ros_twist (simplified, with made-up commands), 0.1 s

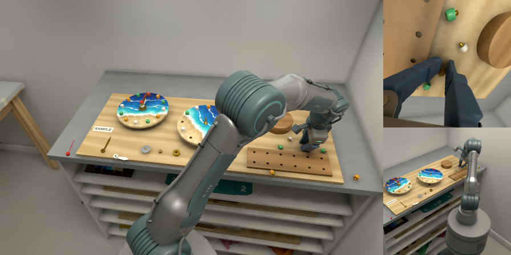R 525 -401 30, 25 4 -97, 96 13 25, 14. Base. Camera -201 -171 789, 68 19 -71, 21 -98 -5

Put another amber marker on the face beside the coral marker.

twist: {linear: {x: 0.007, y: 0.136, z: 0.129}, angular: {x: 0.55, y: -0.25, z: -0.17}}
gripper: {position: 0.011}
cmd_vel: {linear: {x: 0.000, y: 0.000}, angular: {z: 0.00}}
